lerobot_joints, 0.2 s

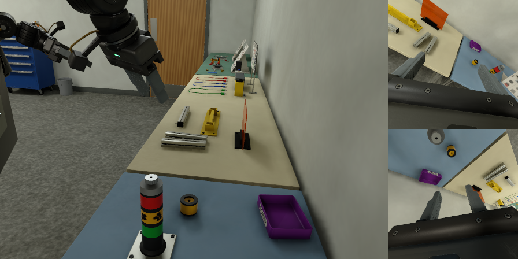R joints 133 14 -90 129 -69 7 7, 426 -13 384, 45 27 -85, -45 89 5, 50. L joints 102 130 -74 124 -51 34 -80, 294 555 361, 83 -39 -41, -29 -91 29, 110. Torso joints 748. Base. Camera 312 -558 528, 33 87 -37, 94 -34 4
{"right_j1.pos": 133.4, "right_j2.pos": 13.5, "right_j3.pos": -90.0, "right_j4.pos": 128.6, "right_j5.pos": -69.1, "right_j6.pos": 7.0, "right_j7.pos": 6.7, "right_grip.pos": 46, "left_j1.pos": 102.5, "left_j2.pos": 130.4, "left_j3.pos": -73.7, "left_j4.pos": 123.8, "left_j5.pos": -50.5, "left_j6.pos": 34.5, "left_j7.pos": -79.8, "left_grip.pos": 100, "t1.pos": 748.0, "forward.pos": 0.0, "left.pos": 0.0, "turn_left.pos": 0.0}

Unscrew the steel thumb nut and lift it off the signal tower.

{"right_j1.pos": 130.3, "right_j2.pos": 11.5, "right_j3.pos": -92.8, "right_j4.pos": 125.1, "right_j5.pos": -69.3, "right_j6.pos": 12.8, "right_j7.pos": 7.2, "right_grip.pos": 46, "left_j1.pos": 102.4, "left_j2.pos": 130.4, "left_j3.pos": -73.7, "left_j4.pos": 123.8, "left_j5.pos": -50.5, "left_j6.pos": 34.5, "left_j7.pos": -79.8, "left_grip.pos": 100, "t1.pos": 747.8, "forward.pos": 0.3, "left.pos": 0.0, "turn_left.pos": 0.0}
